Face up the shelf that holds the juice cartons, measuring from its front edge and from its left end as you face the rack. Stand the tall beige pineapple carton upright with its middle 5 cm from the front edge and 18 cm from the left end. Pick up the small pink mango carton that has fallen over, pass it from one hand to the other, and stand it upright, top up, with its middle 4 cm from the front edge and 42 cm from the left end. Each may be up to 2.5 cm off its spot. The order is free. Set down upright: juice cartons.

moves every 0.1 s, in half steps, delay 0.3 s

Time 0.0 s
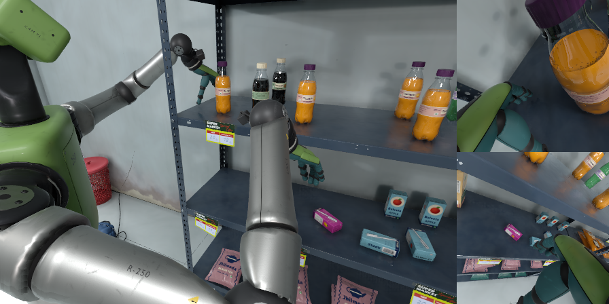C526 R537589381500600500583500555096t515488623i521606624m504606625r487607622l472604602e506578291 L483559490501600500417500444096t515512623i521394624m504394625r487393622l472396602e394556503

hold
L497498508
L489496520
L475496540
L460494558
L442492567
L430494565
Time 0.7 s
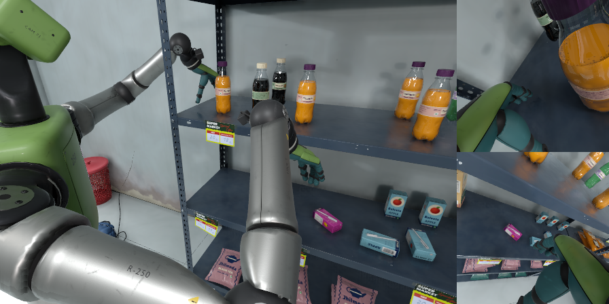C526 R537589381500600500583500555096t515488623i521606624m504606625r487607622l472604602e506578291 L480558494501600500417501444096t515512623i521394624m504394625r487393622l472396602e391556503

L427498561498498500500
L428504555496496497500
L441518541494490497500
L455534527489484494500
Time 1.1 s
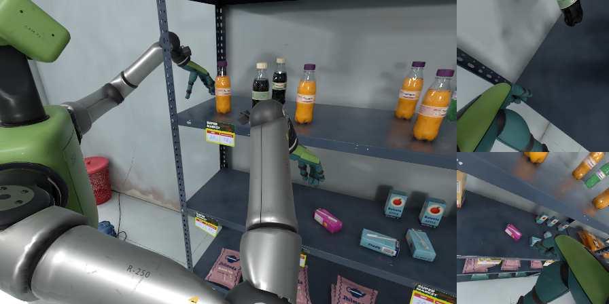C526 R537589381500600500583500555096t515488623i521606624m504606625r487607622l472604602e506578291 L464557510501600499418500443096t515512623i521394624m504394625r487393622l472396602e376558505

L469548515483480491500
L476558510482474489500
L486562502480474487500
L495562493478478484500
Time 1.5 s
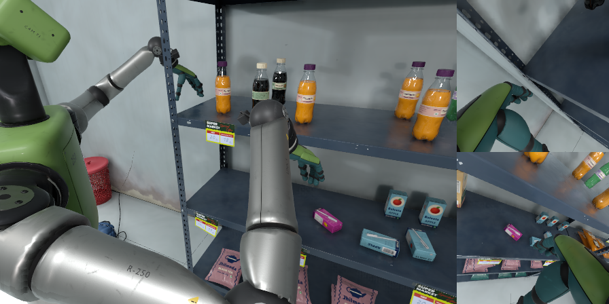C526 R537589381500600500583500555096t515488623i521606624m504606625r487607622l472604602e506578291 L455565515508599490426499433096t515512623i521394624m504394625r487393622l472396602e361560503

L507560485479482482500
L520562477477486478500
L529564470478490476500
L534564467478492474500
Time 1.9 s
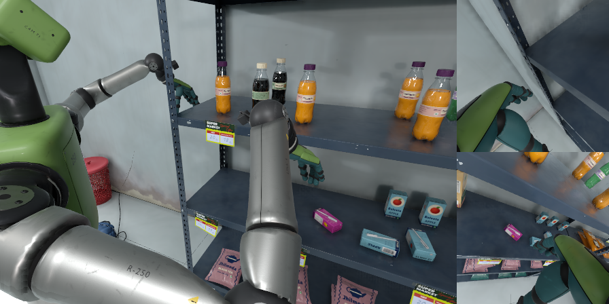C526 R537589381500600500583500555096t515488623i521606624m504606625r487607622l472604602e506578291 L456579512522595477437496423096t515512623i521394624m504394625r487393622l472396602e349561500

L536564465478492472500
L536562465478494472500
L538564466476494472500
L538566468476492472500
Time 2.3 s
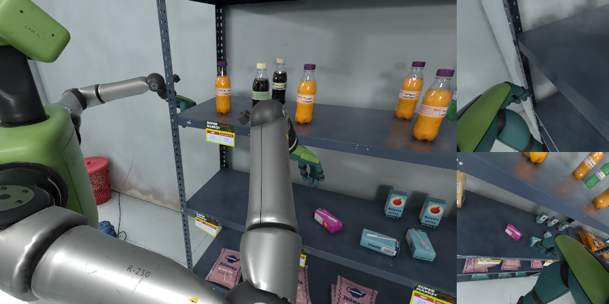C526 R537589381500600500583500555096t515488623i521606624m504606625r487607622l472604602e506578291 L464592505542583464441495420096t515512623i521394624m504394625r487393622l472396602e344561498

L536566465478492472500
L536564465478492474500
L536558467480492476500
L533554473481494479500
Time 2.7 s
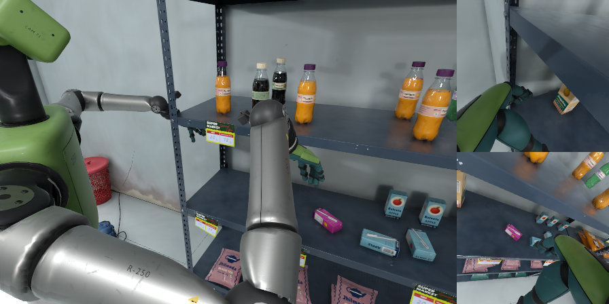C526 R537589381500600500583500555096t515488623i521606624m504606625r487607622l472604602e506578291 L472604498558568454443493418096t515512623i521394624m504394625r487393622l472396602e345563499

L530548477483494479500
L543546485487494482500
L560546492490492484500
L576540508498492488500e566568505
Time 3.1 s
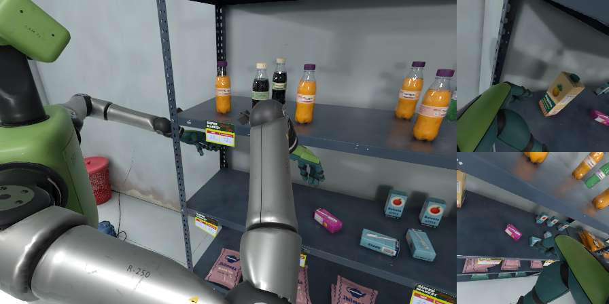C526 R537589381500600500583500555096t515488623i521606624m504606625r487607622l472604602e506578291 L480616492570550449445491417096t515512623i521394624m504394625r487393622l472396602e351568501

L586532522504492490500e575564500
L593524528507492493500e580558497
L589524527507490495500e579554491
L575520525507492495500e567544489
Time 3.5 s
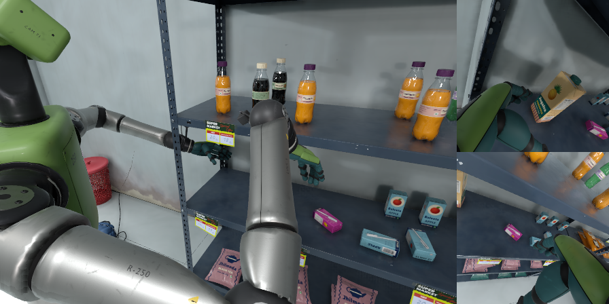C526 R537589381500600500583500555096t515488623i521606624m504606625r487607622l472604602e506578291 L496624493577541451448494415096t515512623i521394624m504394625r487393622l472396602e365582501

L556516519507494497500
L531506511
hold
hold
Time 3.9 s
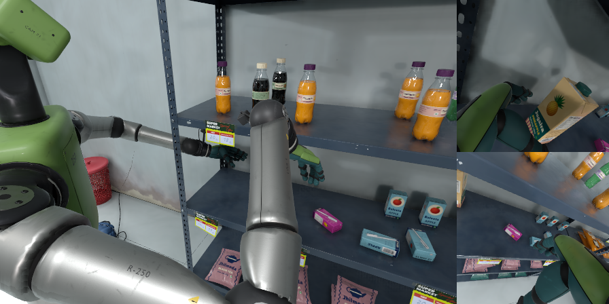C526 R537589381500600500583500555096t515488623i521606624m504606625r487607622l472604602e506578291 L513629498580541457453500412096t515512623i521394624m504394625r487393622l472396602e379592499

hold
hold
Le497516493
Le492532488
L500500500e492538485
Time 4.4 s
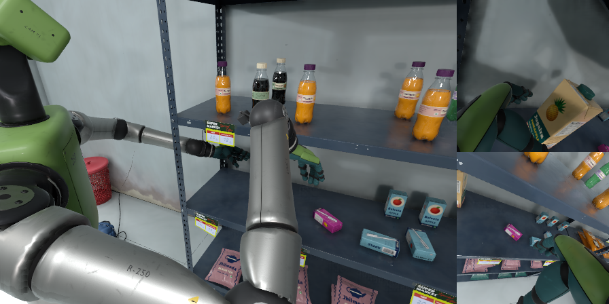C526 R537589381500600500583500555096t515488623i521606624m504606625r487607622l472604602e506578291 L513629499581541457453500412096t515512623i521394624m504394625r487393622l472396602e381592499

Le493540483
Le495540481
Le496544477
L502500500e496546475
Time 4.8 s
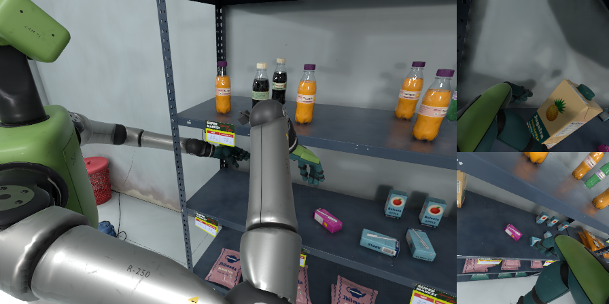C526 R537589381500600500583500555096t515488623i521606624m504606625r487607622l472604602e506578291 L513629499580541457453500412096t515512623i521394624m504394625r487393622l472396602e379600496

L502500500500498498500e499548471
Le499552467
Le502554462
Le507556457
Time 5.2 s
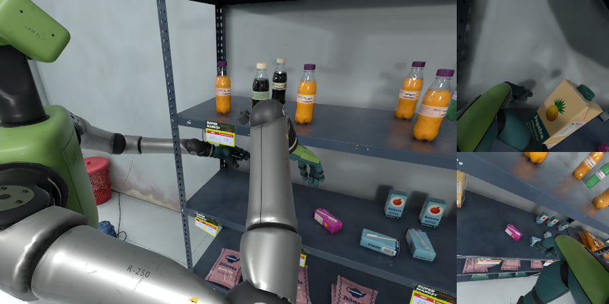C526 R537589381500600500583500555096t515488623i521606624m504606625r487607622l472604602e506578291 L513629499581541458453500411096t515512623i521394624m504394625r487393622l472396602e378609491

Le508544463
L500500500
hold
hold
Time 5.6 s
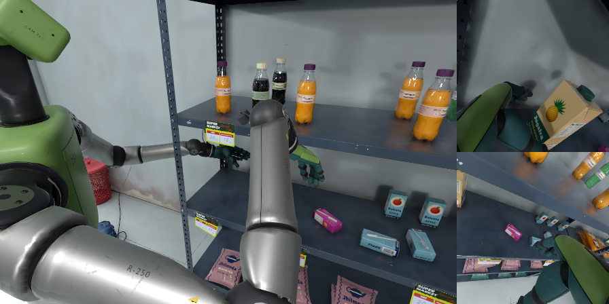C526 R537589381500600500583500555096t515488623i521606624m504606625r487607622l472604602e506578291 L513629499581541458454500411096t515512623i521394624m504394625r487393622l472396602e379620483

hold
Lr500501500
Li501500500m501500500r500518501l500505503
Li502500500r501548490l503533506
Lm502500500r502563461l507560489
Li502500500r502545449l507558460
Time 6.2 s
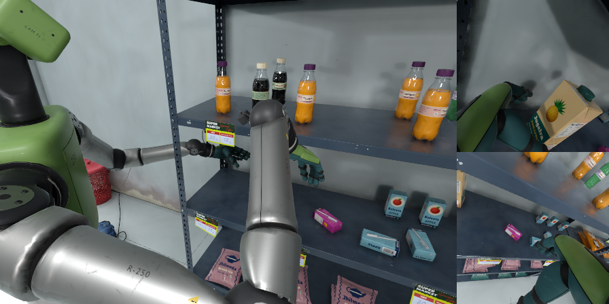C526 R537589381500600500583500555096t515488623i521606624m504606625r487607622l472604602e506578291 L513629499581541458454500411096t515512623i521394624m504394625r487397622l472396603e379620482

Lr501518457l502531454
Ll501506469
Lr501500493l501499491
L502500498t500498501i500502501m500502500l501499496
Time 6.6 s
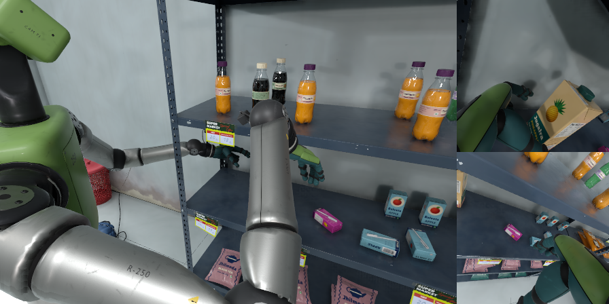C526 R537589381500600500583500555096t515488623i521606624m504606625r487607622l472604602e506578291 L513629499581541458454500411096t515512623i524395624m506394625r489460574l478463572e379620482

L511500494t500497501i500504501r500500498
L527500486t500490503i500507502m500505501r500500497l501500497
L545498475t500498500i500501500m500501500r500500499l500500499
L559498465t500501500r500500501
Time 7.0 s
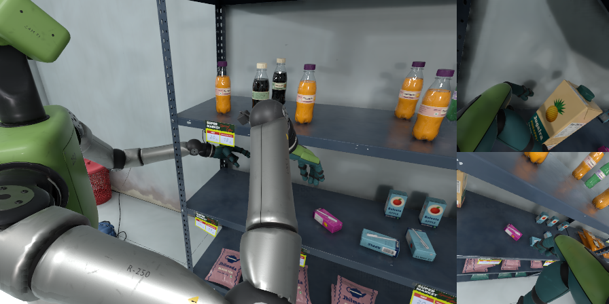C526 R537589381500600500583500555096t515488623i521606624m504606625r487607622l472604602e506578291 L515629498581541458454500411096t515510624i524398625m506395625r490460566l479461560e380621482

L559500465i500497499r500500501
L549500472
L536500478
L528500480
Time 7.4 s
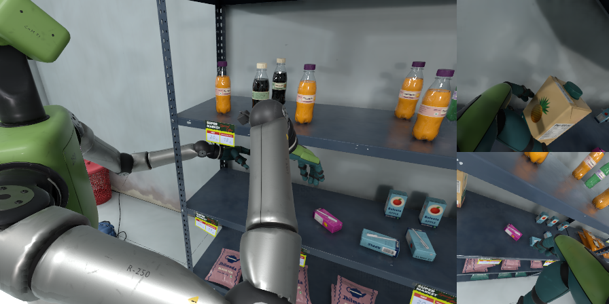C526 R537589381500600500583500555096t515488623i521606624m504606625r487607622l472604602e506578291 L525629492581541458454500411096t515509624i524396624m506396625r490460566l479461559e392625477

L516502487i500503501
Li500504502
hold
L500500498i500504502
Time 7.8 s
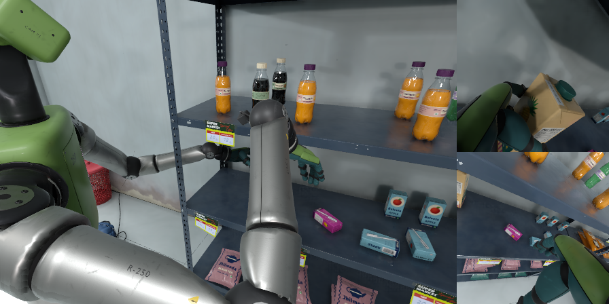C526 R537589381500600500583500555096t515488623i521606624m504606625r487607622l472604602e506578291 L532629489581541458454500411096t515510624i524395624m506396625r490460566l479461559e398626474

Li500504501
Li500504501
hold
hold
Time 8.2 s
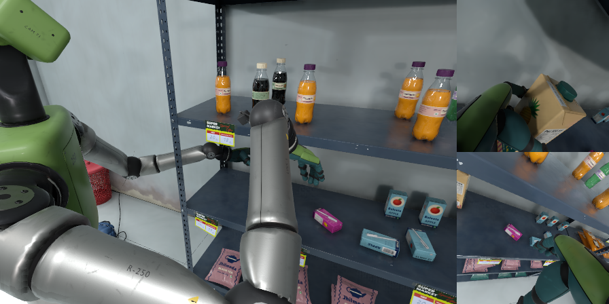C526 R537589381500600500583500555096t515488623i521606624m504606625r487607622l472604602e506578291 L532628489581541458454500411096t515510624i524399626m506396625r490460566l479461559e398626474

Li500498499
Li500496499
L500502498t500503499i501493498m500497500
L504502503i501492497
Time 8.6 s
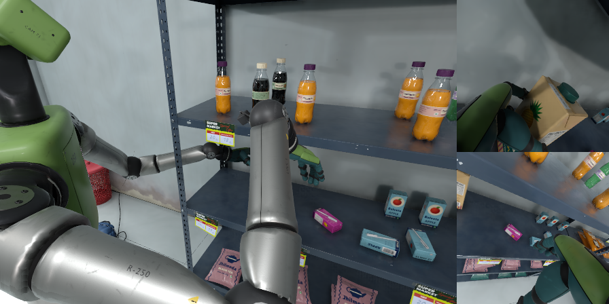C526 R537589381500600500583500555096t515488623i521606624m504606625r487607622l472604602e506578291 L532629489581541458454500411096t515510624i523401627m506396625r490460566l479461559e398626474

L503500507i501494498m500498500
Li500496499
Li500497499
L500500502i499500500
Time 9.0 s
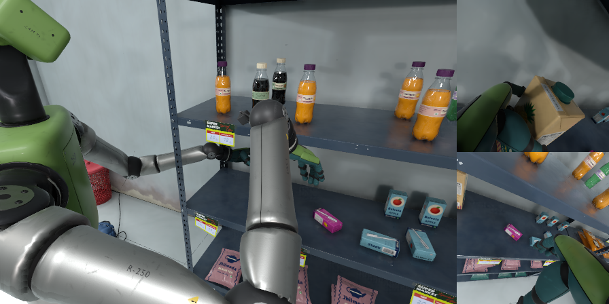C526 R537589381500600500583500555096t515488623i521606624m504606625r487607622l472604602e506578291 L532629489581541458454500411096t515513623i524395625m506394625r490460566l479461559e399625474

Lt500499500i500501500
L500500500t500494502i500506502m500505500
L499500496
L497500491i500508501m500505500
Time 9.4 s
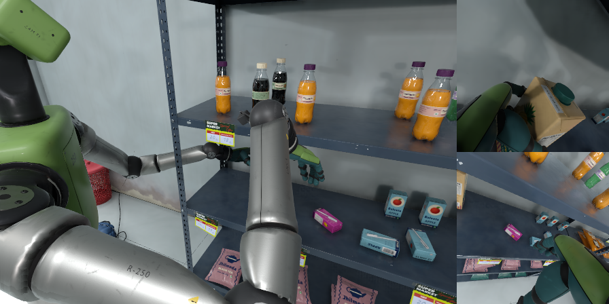C526 R537589381500600500583500555096t515488623i521606624m504606625r487607622l472604602e506578291 L532629490581541458454500411096t515513623i523394624m506394625r490460566l479461559e399625474

L497500491t500497501i500504500m500505500
L499500492t500501500i500498500m500505500
Lm500505500
Lm500505500
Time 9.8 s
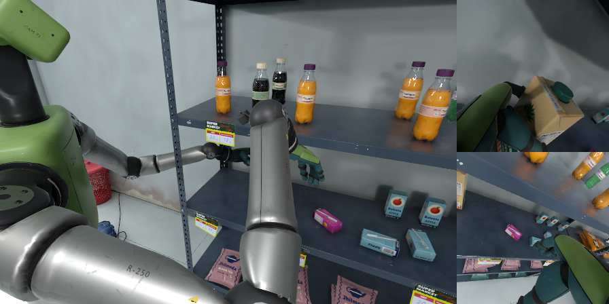C526 R537589381500600500583500555096t515488623i521606624m504606625r487607622l472604602e506578291 L531629488581541458454500411093t515509624i524402626m506400625r490460566l479461559e398626473

Lm500505500
Lm500505500
Lm500505500
Lm500505500
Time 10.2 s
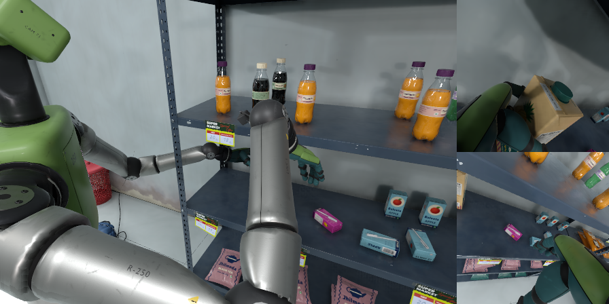C526 R537589381500600500583500555096t515488623i521606624m504606625r487607622l472604602e506578291 L531629488581541458454500411094t515510624i524396625m506406625r490460566l479461559e398626473

Lt500492502i500504501m500502500
Lt500478504i499510503m500508500r500500498l500500498
Lt501466503i499516503m500514498r500500497l501500497
L501502496t501467501i499517503m500518497
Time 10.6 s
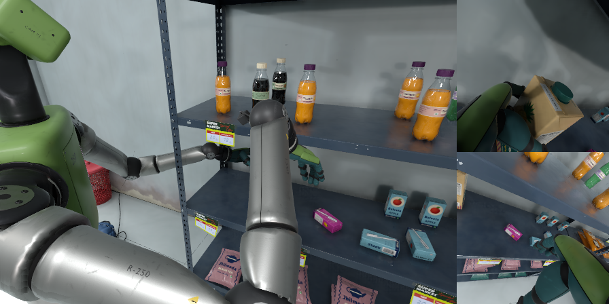C526 R537589381500600500583500555096t515488623i521606624m504606625r487607622l472604602e506578291 L531628488581541458454500411091t515509624i524397625m506409625r490460566l479461559e398626473

Li499517503m500518497r500500497l501499497
Lt500475500i500513502m500519497r500500497
Lt500478500i500514502l500500498
Lr500500497l500500498
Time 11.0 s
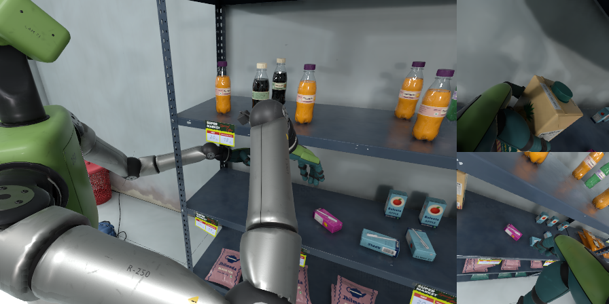C526 R537589381500600500583500555096t515488623i521606624m504606625r487607622l472604602e506578291 L531629488581540458454500411073t515495626i523404627m506410625r490460563l479461556e398626473

L500498498
L500492498i500511502r500499497l500499498
L500482498
L500472498
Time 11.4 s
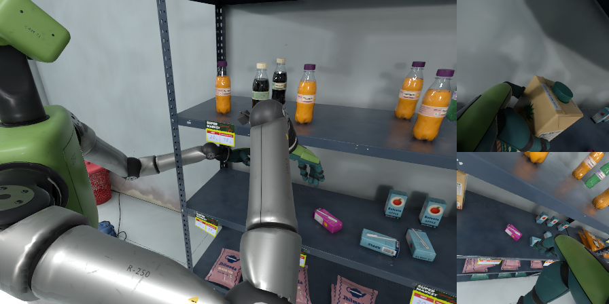C526 R537589381500600500583500555096t515488623i521606624m504606625r487607622l472604602e506578291 L531628488581541458454500411072t515495626i523406627m506411625r490460559l479460553e398626473

L500470500t503476501r499499498l500499498
hold
L498488502t507475501i499510501m500515497
Lt508475501r500498499
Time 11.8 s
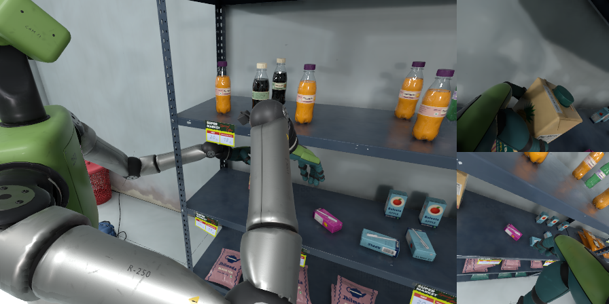C526 R538589381500600500583500555096t515488623i521606624m504606625r487607622l472604602e506578291 L532625488581541458454500411071t511496626i524406628m505413625r490459557l478459552e399625473

hold
hold
hold
L500492500
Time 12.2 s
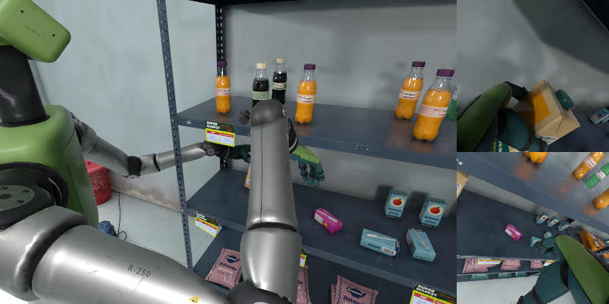C526 R538589381500600500583500555096t515488623i521606624m504606625r487607622l472604602e506578291 L531624488581541458454500411070t512495626i523408627m505413625r490457556l478458551e399625474

Lt508477500i499508501
hold
L498494498
hold
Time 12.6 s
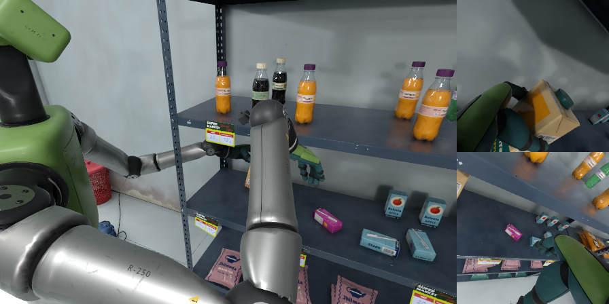C526 R538589381500600500583500555096t515488623i521606624m504606625r487607622l472604602e506578291 L532624488581541458454500411070t512495626i523408627m505412625r490457555l478458551e399625474

hold
L496492499500502500500
L494486497500506500500
L489484490500514500500
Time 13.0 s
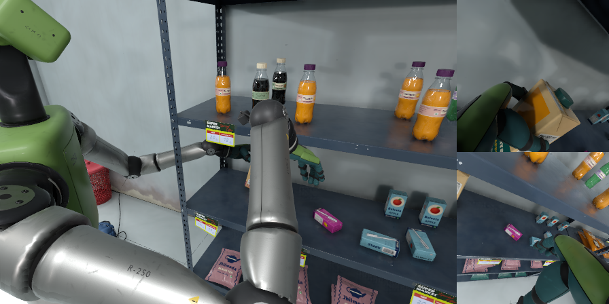C526 R538589381500600500583500555096t515488623i521606624m504606625r487607622l472604602e506578291 L532624488581541458454500411070t514495626i522408627m505413625r490457555l478458551e399625474

L484484485500524500500
L479488482500532500500
L475492480500536500500
L473496479500536500500
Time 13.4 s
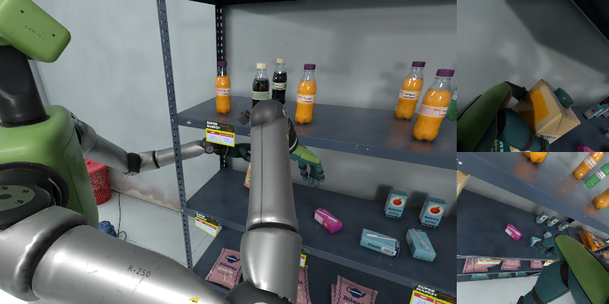C526 R538589381500600500583500555096t515488623i521606624m504606625r487607622l472604602e506578291 L529622484574541447442500418070t514495626i522408627m505413625r490457555l478458551e396621479

L475494480500536500500t505477500m501516498
L475494480500536500500
L477494478500538500500
L478494476498538500500
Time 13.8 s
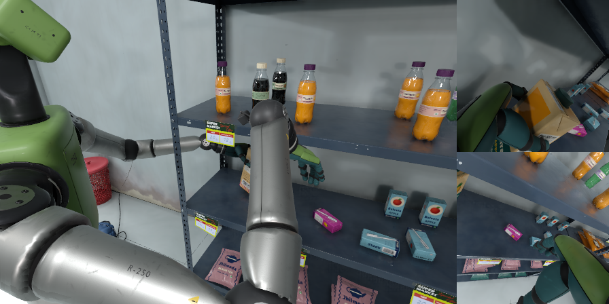C526 R537589381500600500583500555096t515488623i521606624m504606625r487607622l472604602e506578291 L524621479558541429422500437070t514495626i522408627m505412626r490457555l478458551e392610488

L476494474498536500500
L474496471496536499500
L474496471492536499500
L475496469490536498500
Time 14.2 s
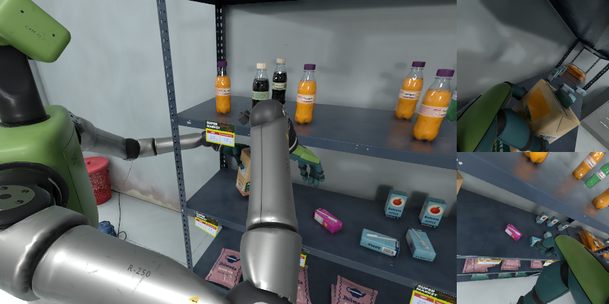C526 R538589381500600500583500555096t515488623i521606624m504606625r487607622l472604602e506578291 L518621472536540416408500461070t514495626i522408627m505413626r490457555l478458551e394612487

L475498467490536500500
L475498467492536501500
L475498467492536499500
L475500467490536498500
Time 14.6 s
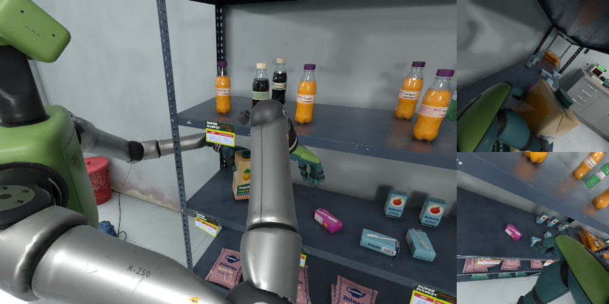C526 R537589381500600500583500555096t515488623i521606624m504606625r487607622l472604602e506578291 L512621466515535407401499483070t514495626i522408627m505412626r490457555l478458551e399613484

L473498467490536500500
L473500467490536500500t505478500i500507501
L475498467490536500500
L475500467492536499500
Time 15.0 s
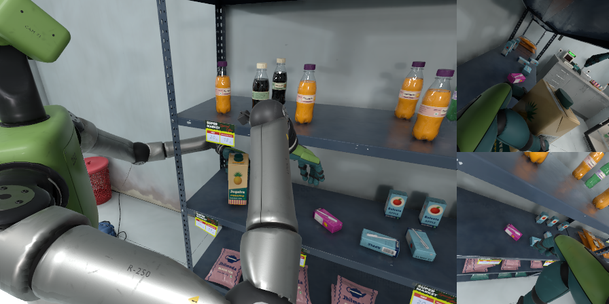C526 R538589381500600500583500555096t515488623i521606624m504606625r487607622l472604602e506578291 L505622459490528405401500511070t513495626i522408627m505412626r490457555l478458551e406613482

L477502468492532499500
L484508477494524501500
L488514484496516501500
L495516493498508500500
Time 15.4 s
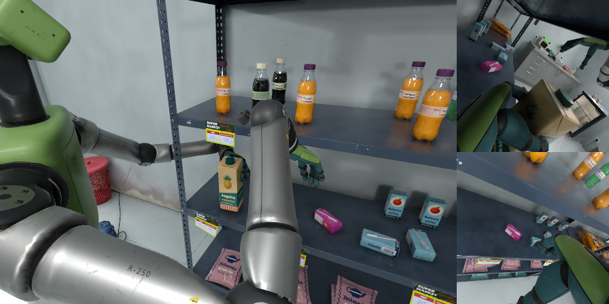C526 R537589381500600500583500555096t515488623i521606624m504606625r487607622l472604602e506578291 L499622452466522409407502536070t513495626i522408627m505412626r490457555l478458551e414613478

L498516498
hold
hold
hold
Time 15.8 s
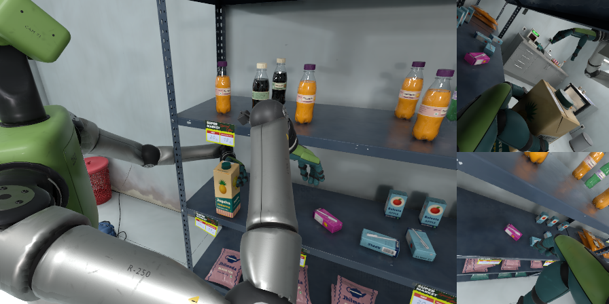C526 R538589381500600500583500555096t515488623i521606624m504606625r487607622l472604602e506578291 L497626450459520411410503542070t514495626i522408627m505413626r490457555l478458551e417613476

Rt504502501i500502499 L498500500
Rt531521502i501510496m500507499r500502499
Rt555551491i503526485m500518496r499512496l498504498
Rt555578471i505533477m500532489r497520491l494509493
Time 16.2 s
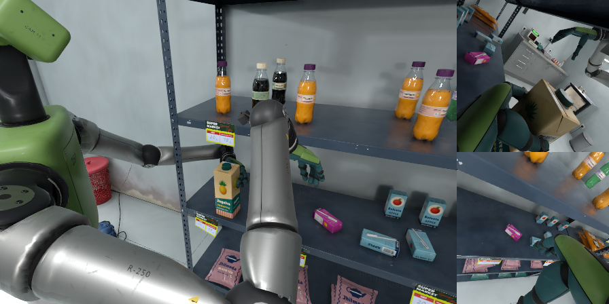C526 R537589381500600500583500555096t516488623i521606624m504606625r487607622l472604602e506578291 L497626450459520411410503543070t514495626i522408627m505413626r490457555l478458551e417613476

Rt521589454i505528477m500537480r496532480l490515487
Rt490569460i503518483m501524485r496525482l490516485
Ri501508491m501511491l493511488
Rt485515491m500506494r499506493
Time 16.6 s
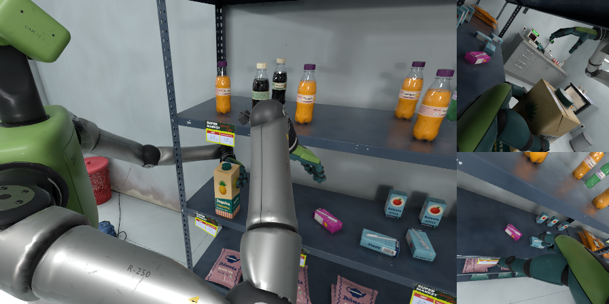C526 R537589381500600500583500555049t578577590i526637604m504644611r484634608l465614596e506578291 L497626450459520411410502543070t514495626i522408627m505413626r490457555l478458551e417613476

Rt491506497i500501499l499502497
Ri501503496 L500500498t502488501i500504501m501509500
Ri501503496m500501499 L500498498t500499500i500501500m500501500
Ri500501499 L500496500t500501500i500499500m500499500
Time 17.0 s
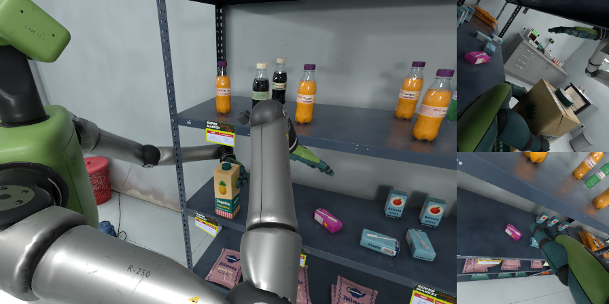C526 R537589381500600500583500555029t559602575i526641601m504652603r482644598l460622586e506578291 L497626450459520411410502543070t514495626i522408627m505413626r490457555l478458551e417613476

L500496500t500501500m500498499
Lt501501501i500499501m500498500
Ri500501498 Lt501501500i500499500m500498500
Ri500501498 L501500504t501506499i501497499m500489500r500501502l500501501
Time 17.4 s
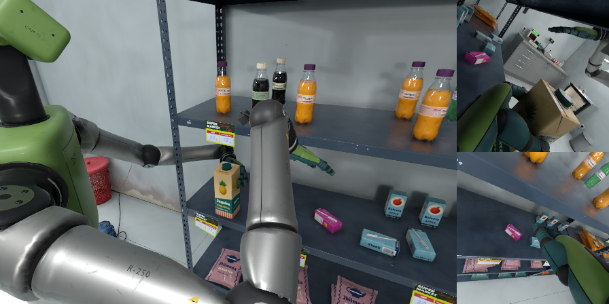C526 R537589381500600500583500555029t556604574i527642599m504653602r482645597l460623585e506578291 L497626450459520411410502543076t514498626i522404627m505410626r490457555l478458551e417613476

Ri500501499 L506500515t502508498i501497499m501484500r500502506l501502505
R502506502i500500499 L510500526500498500500t503510497i502494498r500502504l500501504
R505518509500500498500i500501499 L514502535502494500500t502509497i502492497r500503504l501501506
R511536518503500496500i500502498 L512506536504488501500t500503499i501494498r500502504
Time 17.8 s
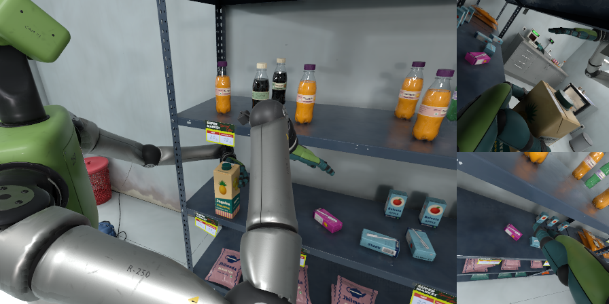C526 R537589381500600500583500555028t556604574i526641600m504653602r482645597l460623585e506578291 L498626451459520411410503543091t514507625i522400626m505400626r490458558l478460552e419612475

R518558527505500495500 L503508531508478499500i500497499m501500499l501501504e462504524
R523576534505500493500i500502497 L487510532511470498500l500500502e425516534
R526584539505500493500 L474508544513468494500r500500502
R528590541505498493500 L468506560515466492500l500500501
